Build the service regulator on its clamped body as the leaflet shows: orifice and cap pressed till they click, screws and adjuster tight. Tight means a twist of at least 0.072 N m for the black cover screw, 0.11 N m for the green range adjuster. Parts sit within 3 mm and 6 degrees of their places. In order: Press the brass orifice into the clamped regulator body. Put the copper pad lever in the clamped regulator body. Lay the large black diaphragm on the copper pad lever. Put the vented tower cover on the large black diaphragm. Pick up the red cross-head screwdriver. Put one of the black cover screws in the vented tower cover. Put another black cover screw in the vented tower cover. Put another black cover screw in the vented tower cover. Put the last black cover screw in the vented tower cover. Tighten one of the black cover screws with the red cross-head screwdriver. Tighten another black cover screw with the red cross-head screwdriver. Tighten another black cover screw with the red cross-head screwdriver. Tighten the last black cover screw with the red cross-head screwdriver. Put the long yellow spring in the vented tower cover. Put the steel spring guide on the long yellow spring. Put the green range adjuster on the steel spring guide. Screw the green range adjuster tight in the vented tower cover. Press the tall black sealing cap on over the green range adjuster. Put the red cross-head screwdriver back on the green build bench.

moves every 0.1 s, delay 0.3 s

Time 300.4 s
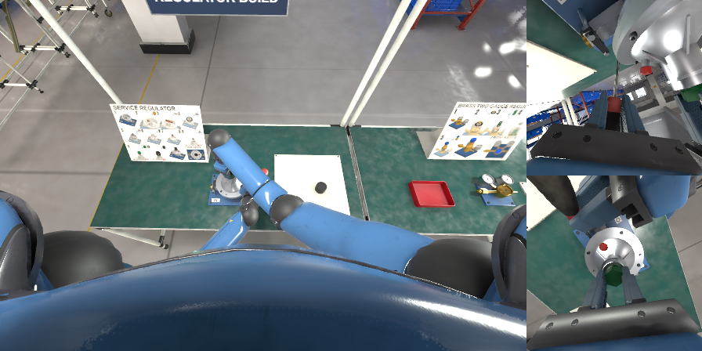C563 R466692347500600500445500416029e517631287 L493699348510547588423448537026e438650237

R500500500500553500500
R500500500500552500500
R501500500500552500500
R501500500500552500500
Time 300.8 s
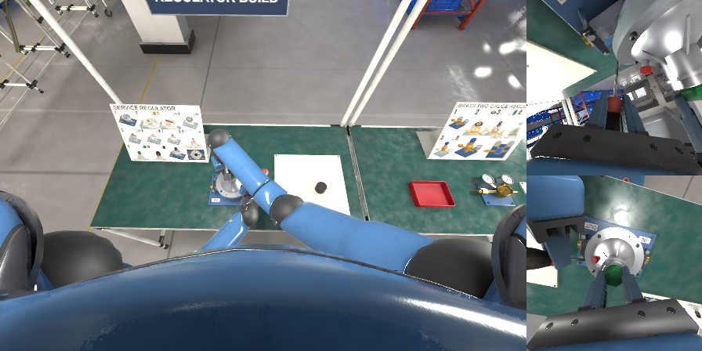C563 R465692347500600500402500482029e517631287 L493699348510547588423448537026e438650237

R501500500500553500500
R501500500500553500500
R501500500500552500500
R501500500500552500500
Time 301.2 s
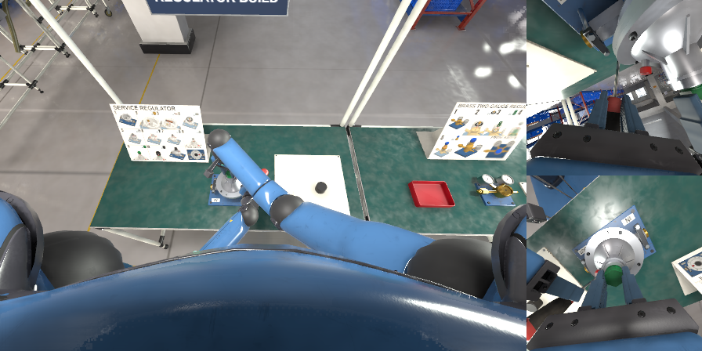C563 R466692347500600500418500558029e518631287 L493699348510547588423448537026e438650237

R501500500500553500500
R501500500500553500500
R501500500500552500500
R501500500500549500500
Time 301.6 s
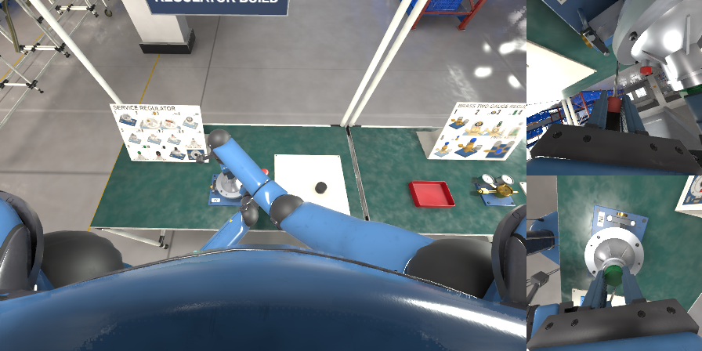C563 R465692347500600500485500599029e517631287 L493699348510547588423448537026e438650237

R501500500500530500500
R501500500500510500500
hold
hold
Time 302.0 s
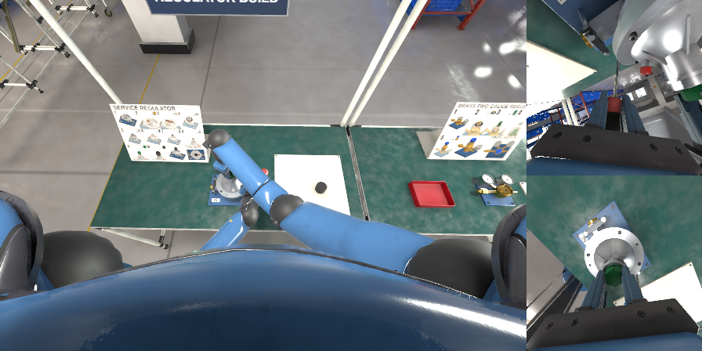C563 R465692348500600500556500583029e517631287 L493699348510547588423448537026e438650237

R501500499500500500515
R501500499500500500512
hold
hold
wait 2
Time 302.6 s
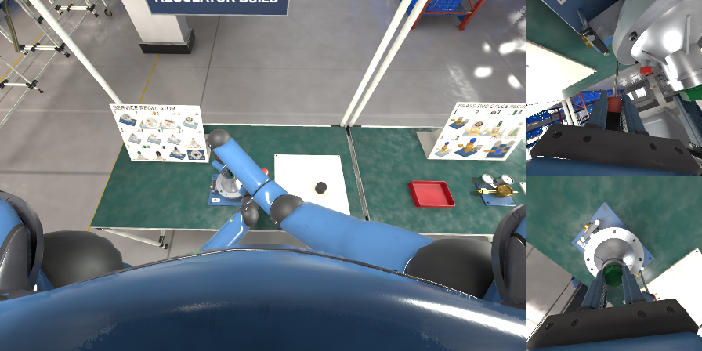C563 R465692347500600500559500581029e518631286 L493699348510547588423448537026e438650237

R500499500500488500500
R500499500500467500500
R500500500500453500500
R500500500500449500500
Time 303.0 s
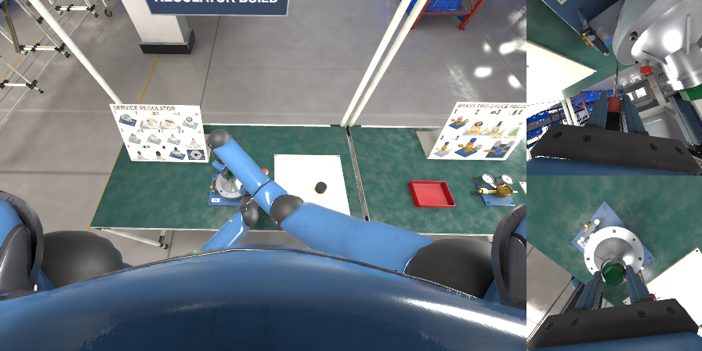C563 R466692347500600500546500589041e517632286 L493699348510547588423448537026e438650237

R500499500500449500500
R500499500500449500500
R500500500500449500500
R500500500500449500500
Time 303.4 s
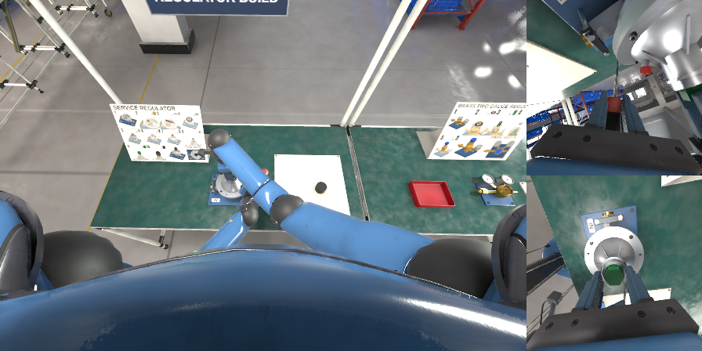C563 R466692347500600500481500598041e517631287 L493699348510547588423448537026e438650237

R499500500500449500500
R500500499500449500500
R500499499500449500500
R500499500500449500500
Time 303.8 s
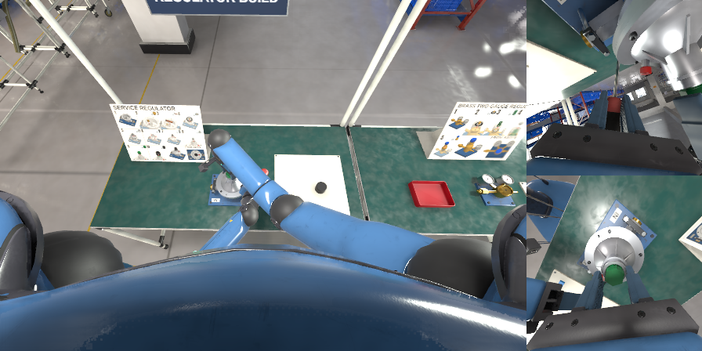C563 R465692348500600500412500547041e517631287 L493699348510547588423448537026e438650237

R500500500500449500500
R500500500500449500500
R500500500500449500500
R500500500500449500500
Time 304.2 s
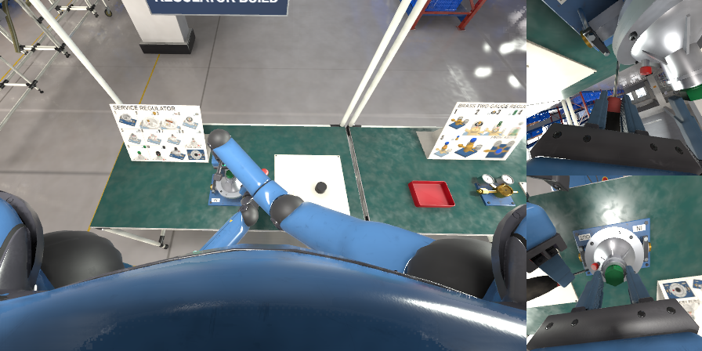C563 R466692348500600500402500481041e517631287 L493699348510547588423448537026e438650237

R500500499500461500500
R500499499500482500500
hold
hold
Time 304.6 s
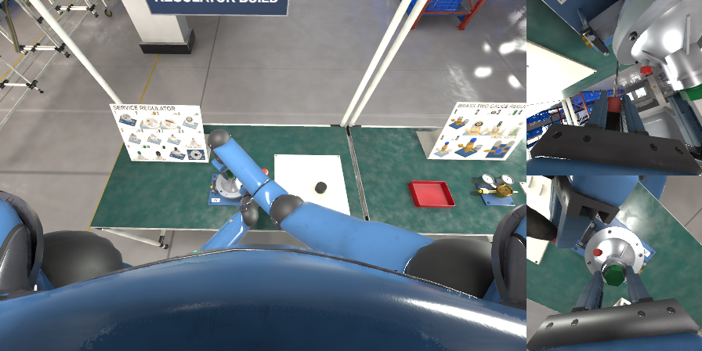C563 R466692348500600500438500421041e517632287 L493699348510547588423448537026e438650237

R500500500
R500500500500500500484
hold
hold
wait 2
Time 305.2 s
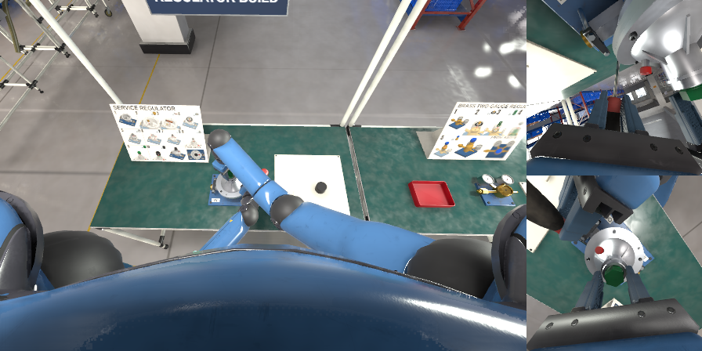C563 R466692347500600500442500419039e517632287 L493699348510547588423448537026e438650237

hold
R500500500500512500495
R500500500500534500500
R500500500500549500500
R500500500500553500500
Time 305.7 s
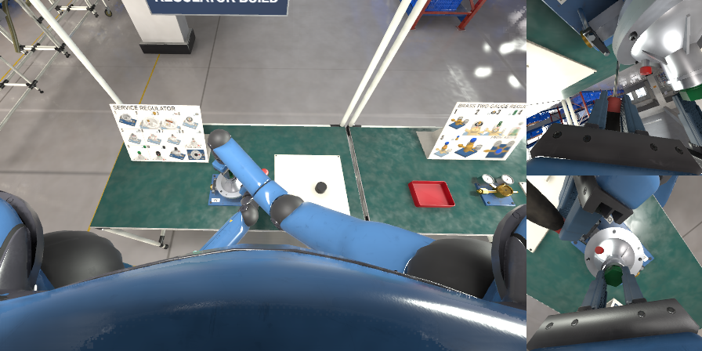C563 R466692347500600500440500420029e517632287 L493699348510547588423448537026e438650237

R500500500500553500500
R500500500500553500500
R501500500500553500500
R501500500500553500500
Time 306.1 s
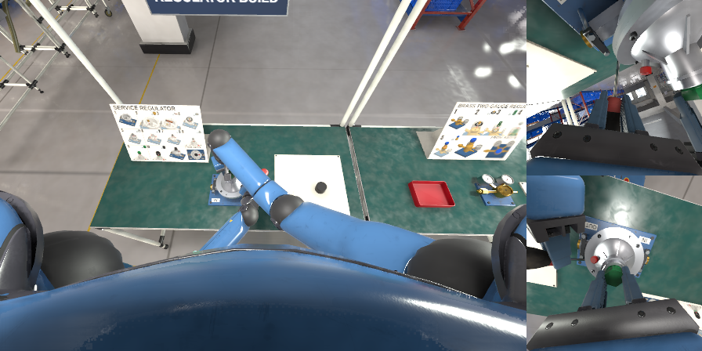C563 R465692347500600500402500481029e517631287 L493699348510547588423448537026e438650237

R501500500500553500500
R501500500500553500500
R501500500500553500500
R501500500500553500500
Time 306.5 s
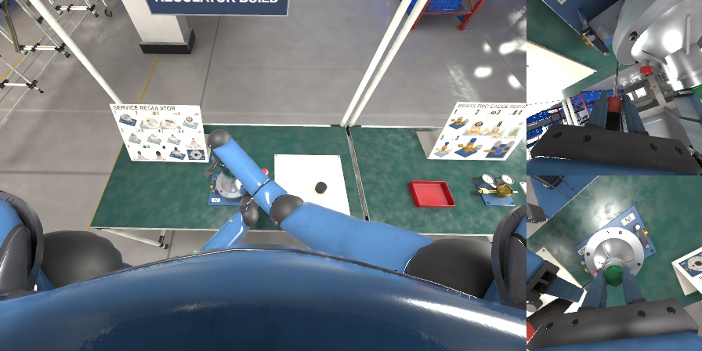C563 R466692347500600500419500558029e518632287 L493699348510547588423448537026e438650237

R501500500500554500500
R501500500500554500500
R501500500500542500500
R501500500500521500500
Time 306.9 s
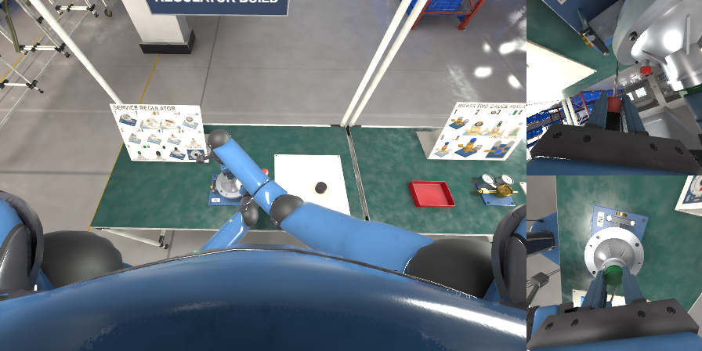C563 R465692347500600500486500599029e517631287 L493699348510547588423448537026e438650237

hold
hold
R500500500500501500540
hold
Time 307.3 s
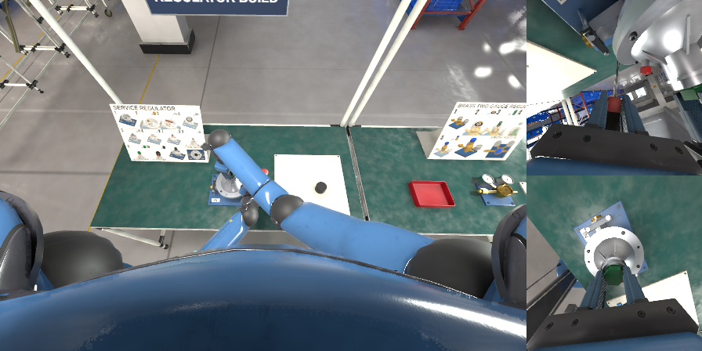C563 R465692347500600500533500595032e517632287 L493699348510547588423448537026e438650237

hold
hold
hold
hold
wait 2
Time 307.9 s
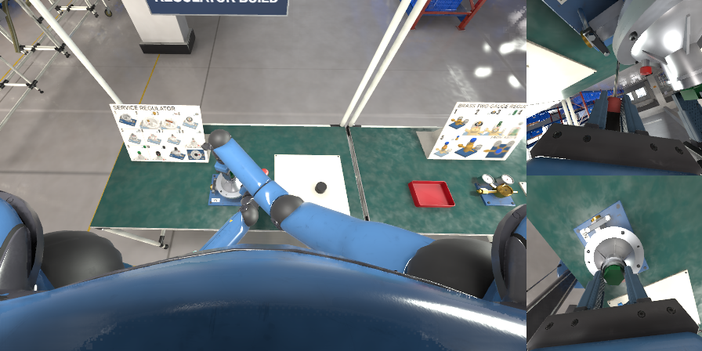C563 R466692347500600500533500594052e518632286 L493699348510547588423448537026e438650237

hold
hold
R500486500
R502471501502500500500
R511461503504500502500
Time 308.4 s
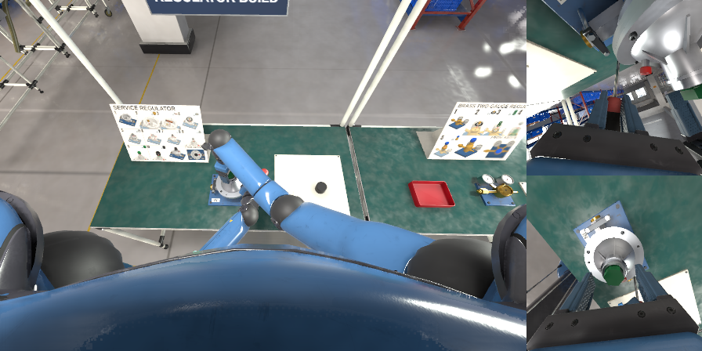C563 R466692347500600500533500594072e518632286 L493699348510547588423448537026e438650237

R521458505506500503500
R534463507507500502500
R544472508506500502500
R550482509504500502500
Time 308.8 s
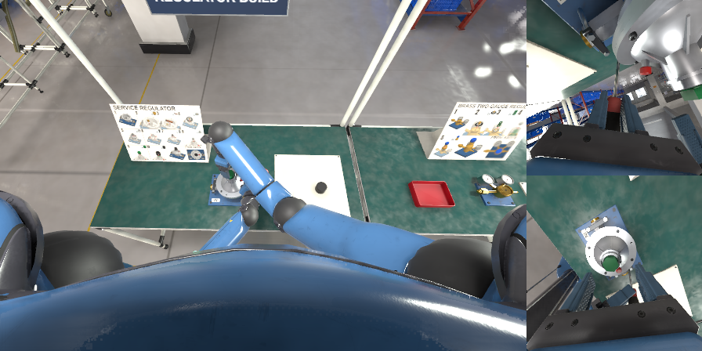C563 R470676349497600506534495594072e522635284 L493699348510547588423448537026e438650237

R553490509503500501500
R554498507503500500500
R554504505502501500500
R554509503
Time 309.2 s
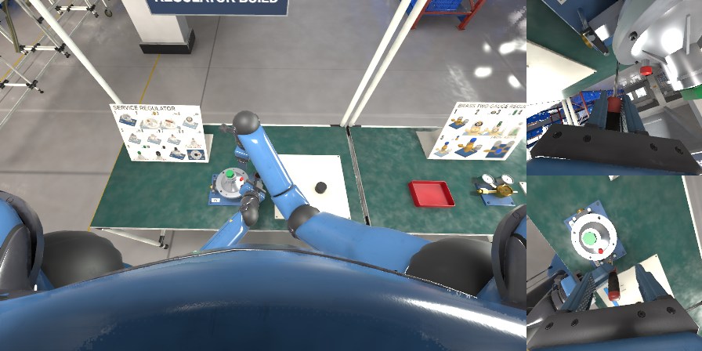C563 R491667353494599513534489594072e532640281 L493699348510547588423448537026e438650237

R553514501
R552519499
R550522499
R548525497499500499500
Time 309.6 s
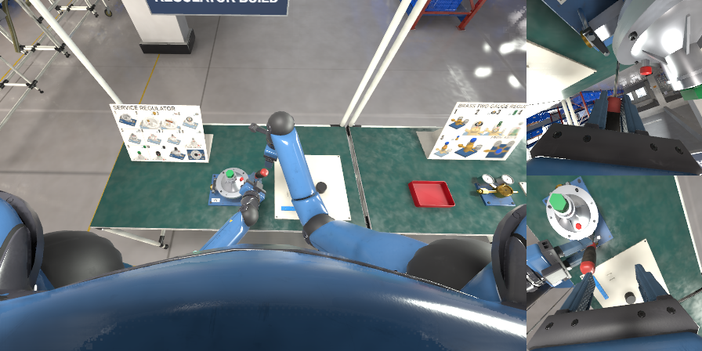C563 R515671354493599515534488593072e543645275 L493699348510547588423448537026e438650237

R546528496
R544531495498500498500
R543534493497500498500
R541535493497500498500
